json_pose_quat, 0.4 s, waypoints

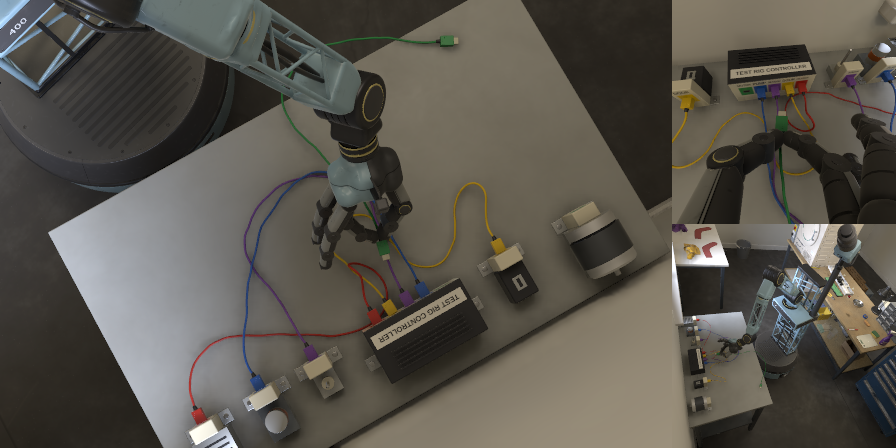R 798 111 112, 57 -34 -75, -49 -87 1, 0, tips 0 -11 175, 30 96 176, 0 7 177, -30 96 176. Base. Camera 820 -11 1486, -6 6 -100, 72 70 0
{"arm": {"position": [0.798, 0.111, 0.112], "rotation": [0.097, 0.904, -0.236, 0.342], "gripper": 0.000, "thumb": [0.000, -0.011, 0.175], "index": [0.030, 0.096, 0.176], "middle": [0.000, 0.007, 0.177], "ring": [-0.030, 0.096, 0.176]}, "base": [0.000, 0.000, 0.000]}

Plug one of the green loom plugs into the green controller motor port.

{"arm": {"position": [0.857, 0.150, 0.087], "rotation": [0.059, 0.921, -0.158, 0.351], "thumb": [0.000, 0.018, 0.158], "index": [0.030, 0.096, 0.175], "middle": [0.000, -0.036, 0.146], "ring": [-0.030, 0.095, 0.176]}}
